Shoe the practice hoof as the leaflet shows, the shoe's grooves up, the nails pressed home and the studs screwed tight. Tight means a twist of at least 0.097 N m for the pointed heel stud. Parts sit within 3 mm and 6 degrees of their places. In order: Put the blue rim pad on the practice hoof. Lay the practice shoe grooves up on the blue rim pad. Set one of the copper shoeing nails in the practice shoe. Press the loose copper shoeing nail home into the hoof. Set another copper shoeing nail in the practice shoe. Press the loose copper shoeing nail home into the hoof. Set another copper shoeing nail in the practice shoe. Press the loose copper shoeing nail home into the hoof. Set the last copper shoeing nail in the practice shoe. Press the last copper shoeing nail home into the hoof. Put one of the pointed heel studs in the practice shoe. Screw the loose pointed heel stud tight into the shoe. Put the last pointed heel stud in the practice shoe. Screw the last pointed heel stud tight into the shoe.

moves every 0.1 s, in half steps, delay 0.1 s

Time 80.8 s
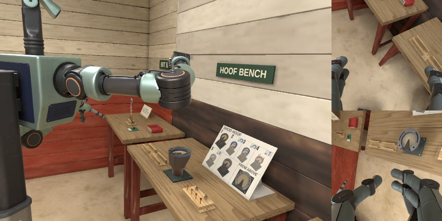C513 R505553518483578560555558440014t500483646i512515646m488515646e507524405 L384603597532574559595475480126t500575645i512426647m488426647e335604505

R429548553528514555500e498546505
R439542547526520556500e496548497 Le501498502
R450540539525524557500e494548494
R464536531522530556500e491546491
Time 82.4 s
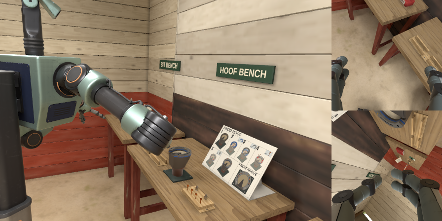C513 R501597522516527595418558498014t500483646i512515646m488515646e494553392 L384603597532574559595475480126t500575645i512426647m488426647e335605505

R517544456493528516500
R512536459493524513500
R509528466494520510500
R504520475495514507500
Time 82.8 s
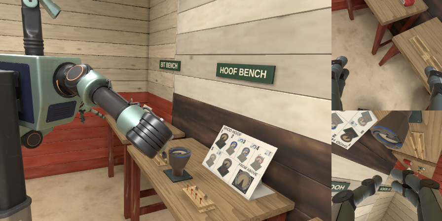C513 R504605514529532590414550509014t500483646i512515646m488515646e492553390 L384603597532574559595475480126t500575645i512426647m488426647e335605505

R501512486497508504500
R501504493
hold
hold
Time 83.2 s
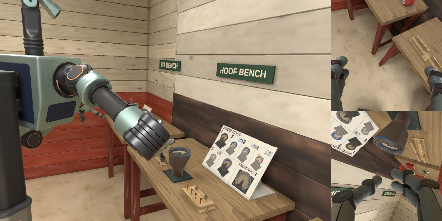C513 R505607512533535588413548513014t500483646i512515646m488515646e490554388 L384603597532574559595475480126t500575645i512426647m488426647e335605505

hold
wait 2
R500498500
R501498502
hold
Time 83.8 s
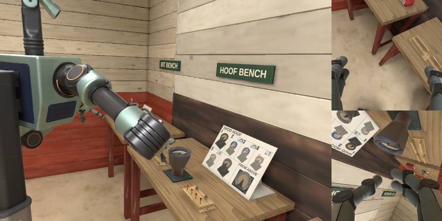C513 R506607512533535588413548513014t500483646i512515646m488515646e491554388 L384603597532574559595475480126t500575645i512426647m488426647e335605505

hold
hold
R514516492499510519500
R532534487501522538500
R540540485506532552500
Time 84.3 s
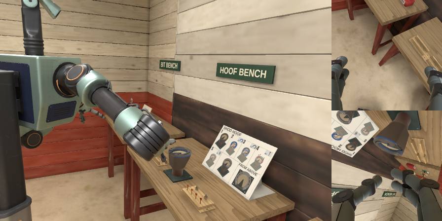C513 R507609512533536587412545515014t500483646i512515646m488515646e490555389 L384603597532574559595475480126t500575645i512426647m488426647e335605505

R536538487511538558500
R534538488515542560500
R533536489517544559500
R533536489516546555500
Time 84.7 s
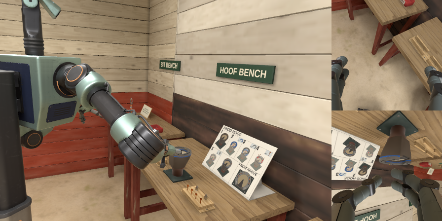C513 R515618509538545581408506540014t500483646i512515646m488515646e486561389 L384603597532574559595475480126t500575645i512426647m488426647e335605505

R532536487515548553500
R532540487514552551500
R533542489511554549500
R535546490510558547500
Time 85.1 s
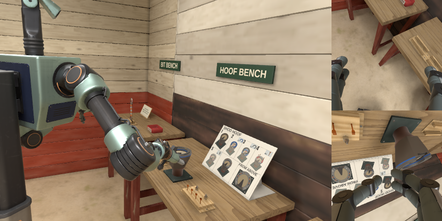C513 R523626507545553572432468566014t500483646i512515646m488515646e480571391 L384603597532574559595475480126t500575645i512426647m488426647e335605505

R535550490505560543500
R535562490502560540500
R535570492498558538500
R524568494497542527500
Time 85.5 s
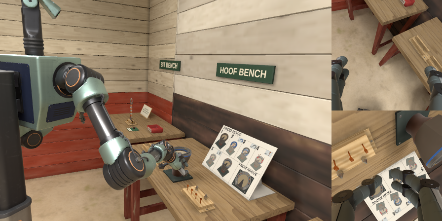C513 R531638505553566553478450584014t500483646i512515646m488515646e473585400 L384603597532574559595475480126t500575645i512426647m488426647e335605505

R511560496499526519500
R503534496500512509500
R499510498
hold
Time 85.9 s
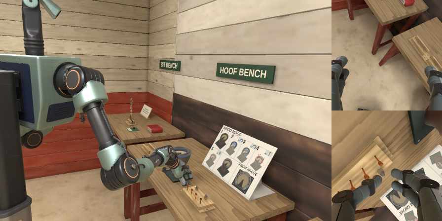C513 R534650504553574541505449586014t500483646i512515646m488515646e468592410 L384603597532574559595475480126t500575645i512426647m488426647e335605505

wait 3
R499498498
hold
R499498498
hold
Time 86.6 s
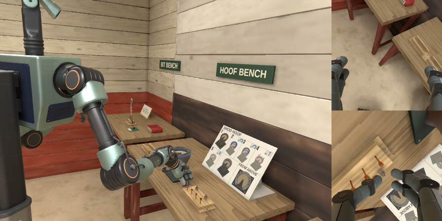C513 R534650504553574541505449586014t500483646i512515646m488515646e468592410 L384603597532574559595475480126t500575645i512426647m488426647e335605505

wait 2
R501510502499498503500
R503522505498494505500
R503528505499492507500
R500526504501494506500
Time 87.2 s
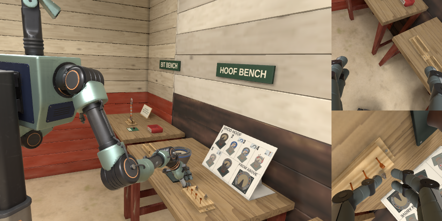C513 R535653504551576541504450587014t500483646i512515646m488515646e468593411 L384603597532574559595475480126t500575645i512426647m488426647e335605505

R498522501500496504500
R497516499
R497506499
hold
